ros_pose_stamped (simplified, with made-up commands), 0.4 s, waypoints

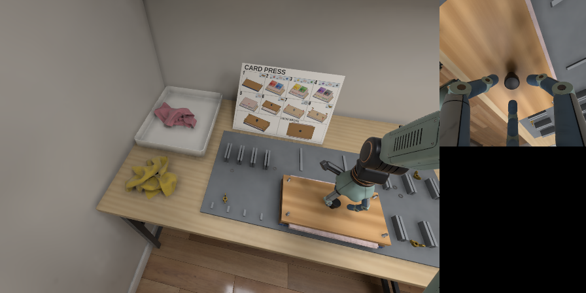R 393 -82 121, 4 -6 -100, 51 -86 8, 56, tips 0 -36 147, 31 18 146, -31 18 146. Base. Camera 44 227 738, 60 14 -79, 23 -97 0
pose: {position: {x: 0.3927, y: -0.0820, z: 0.1205}, orientation: {x: 0.963, y: 0.265, z: 0.013, w: 0.036}}
gripper: {position: 0.0557}
thumb: {thumb_x: 0.0000, thumb_y: -0.0364, thumb_z: 0.1467}
index: {index_x: 0.0309, index_y: 0.0180, index_z: 0.1464}
middle: {middle_x: -0.0307, middle_y: 0.0177, middle_z: 0.1461}
base: {forward: 0.0000, left: 0.0000, turn_left: 0.000}

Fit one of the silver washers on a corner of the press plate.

pose: {position: {x: 0.3928, y: -0.0822, z: 0.1243}, orientation: {x: 0.964, y: 0.265, z: 0.009, w: 0.036}}
gripper: {position: 0.0578}
thumb: {thumb_x: 0.0000, thumb_y: -0.0374, thumb_z: 0.1475}
index: {index_x: 0.0329, index_y: 0.0190, index_z: 0.1474}
middle: {middle_x: -0.0327, middle_y: 0.0187, middle_z: 0.1471}
base: {forward: 0.0000, left: -0.0001, turn_left: 0.000}
